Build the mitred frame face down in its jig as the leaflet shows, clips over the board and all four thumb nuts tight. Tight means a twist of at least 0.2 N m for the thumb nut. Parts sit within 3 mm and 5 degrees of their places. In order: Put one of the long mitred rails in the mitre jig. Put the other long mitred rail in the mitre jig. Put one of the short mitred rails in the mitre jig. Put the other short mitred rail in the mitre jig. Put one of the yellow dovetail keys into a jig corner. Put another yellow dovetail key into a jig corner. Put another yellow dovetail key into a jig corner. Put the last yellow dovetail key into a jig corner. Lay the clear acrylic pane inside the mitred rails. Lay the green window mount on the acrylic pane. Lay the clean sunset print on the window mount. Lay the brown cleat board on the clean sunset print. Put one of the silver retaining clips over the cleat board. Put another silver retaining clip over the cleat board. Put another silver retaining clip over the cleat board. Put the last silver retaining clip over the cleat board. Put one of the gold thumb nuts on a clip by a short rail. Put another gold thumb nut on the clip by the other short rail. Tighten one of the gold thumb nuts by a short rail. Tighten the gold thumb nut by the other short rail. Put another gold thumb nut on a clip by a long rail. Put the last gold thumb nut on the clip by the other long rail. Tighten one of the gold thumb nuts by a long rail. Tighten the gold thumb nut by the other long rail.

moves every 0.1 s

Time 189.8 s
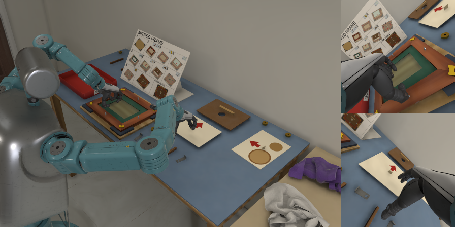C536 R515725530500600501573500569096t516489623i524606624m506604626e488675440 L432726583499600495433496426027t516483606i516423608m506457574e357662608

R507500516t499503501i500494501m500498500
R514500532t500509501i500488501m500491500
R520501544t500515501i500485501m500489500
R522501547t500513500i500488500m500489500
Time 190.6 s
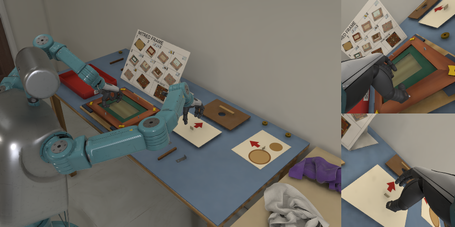C536 R526725555499600500573501569055t515512625i524580626m506583626e488676468 L432726583499600495433496426027t516483606i516423608m506457574e357662608

Rt500510500i500488500m500488500e499496500
Rt500509500i500489500m500487500
Rt500509500i500494500m500489500
Rt500505500i500496500m500494500
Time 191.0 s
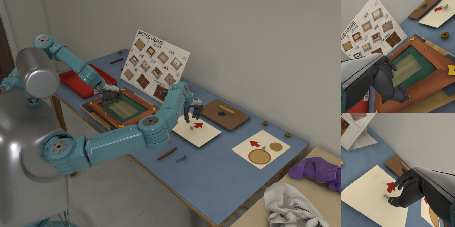C536 R526725555500600500573500568029t515524625i524566626m506568626e488675469 L432726583499600495433496426027t516483606i516423608m506457574e357663608

Rt500504500m500496500
Rt500502499i500498499m500498499
Rt500506498i500497499m500496498
Rt500502500i500501500m500500499
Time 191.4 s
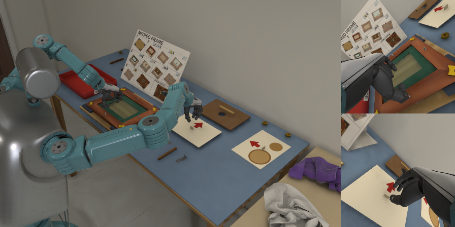C536 R526725555500600500573500568019t515530623i524563625m506563624e488675468 L432726583499600495433496426027t516483606i516423608m506457574e357663608

Ri500501501
Rm500502501
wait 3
R500515500500499500500
R500528500t500503500i500496500m500497500
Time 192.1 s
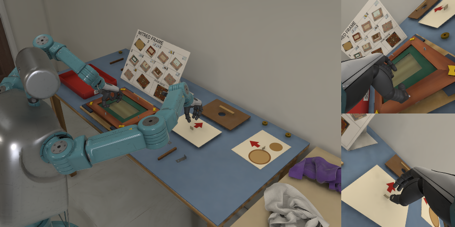C536 R526727555500600500573500568021t515529624i524564626m506565625e488676468 L432726583499600495433496426027t516483606i516423608m506457574e357662608

R500532500t500505500i500494500m500495500
R500525501t500505500i500493500m500495500
R500514500t500505500m500495500
R500505500t500501500i500498499m500499500
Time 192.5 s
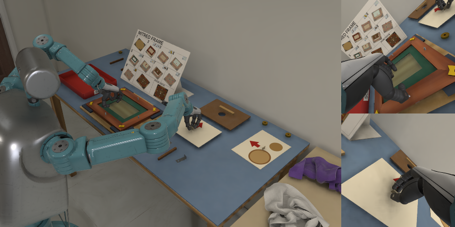C536 R526738555500600500573500569010t515534625i524558626m506560625e489681469 L432726583499600495433496426027t516483606i516423608m506457574e357663608

Rt500505499i499496499m500498499
Rt500502500i500496500m500498500
Rt500504500i500496500m500495500
Rt500503500i500495500
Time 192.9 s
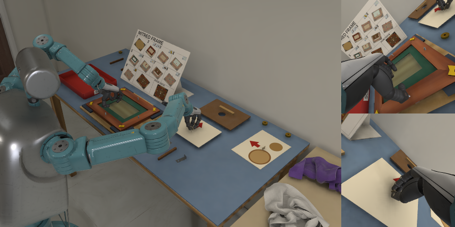C536 R526738555500600500573500569003t515537624i524554626m506557625e489681469 L432726583499600495433496426027t516483606i516423608m506457574e357663608

Rt500505500i500499500m500495500
Rt500501500i500498499
Rt500504498i499497498m500499499
Rt500508497i499494498m500498498
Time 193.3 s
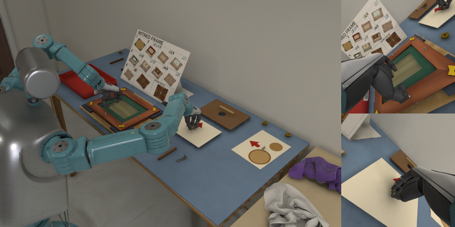C536 R526738555500600500573500569000t515538625i524553626m506553626e489681469 L432726583499600495433496426027t516483606i516423608m506457574e357663608

Rt501511496m500497498
hold
Ri498494498m500496498
R500499500 L493500509500501500500
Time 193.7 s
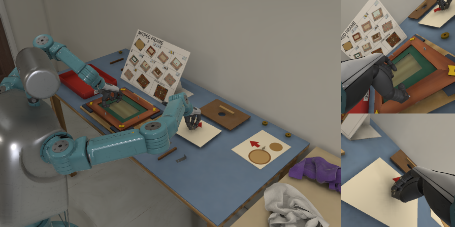C536 R526738555500600500573500569000t515539624i524552626m507554625e489681469 L432726583499600495433496426027t516483606i516423608m506457574e357663608

R500496500 L482499524500503500500
R500491500 L472498539501504500500
R499487500 L465498547502504500500e443510513
R498479501 L462498550502505499500e437513509
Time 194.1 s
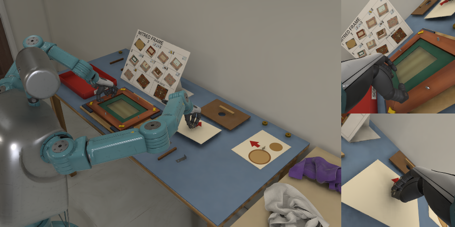C536 R526735555500600500573500569000t515539624i524552626m507554625e489680468 L422726597499600497429497429027t516483606i516423608m506457574e340666613

R496467502 L461497551501505499500e436516504
R485467507500500499500 L461498552501505500500e441519499
R468481514e497491502 L462498552502505500500e447519495
R455494520500500499500e495487510 L465499547502505500500e456517494
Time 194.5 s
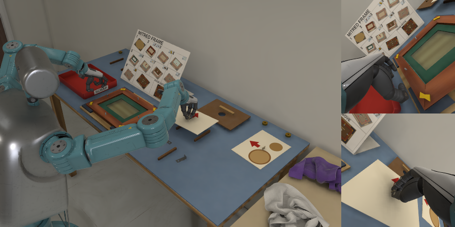C536 R520723558501600501573499569000t515539624i524552626m507554625e487675469 L406725618500600499424499435027t516483606i516423608m506457574e315673613

R451499522501500499500 L471498539501504500500
R450498522 L481497526501503500500
R450501521 L491499511501501500500
R450501522501500499500e490491523
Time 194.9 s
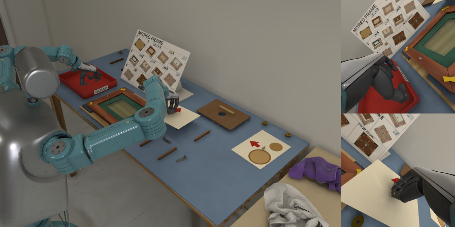C536 R499723567502600502573497569000t515539624i524552626m507554625e485671476 L397724630500600500421500438027t516483606i516423608m506457574e305678611

R450500522
R450500522 L500500500
R450500522501500499500
R450500522e482495530
